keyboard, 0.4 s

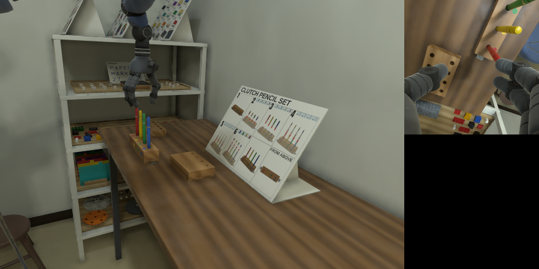R -231 230 1082, 0 100 0, -66 0 -75, 70, tips 0 -47 176, 15 44 177, -15 46 178. Base. Camera 412, 2 32 95, 100 -5 0

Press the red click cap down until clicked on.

> d1 r7 z2 index 0 1 0
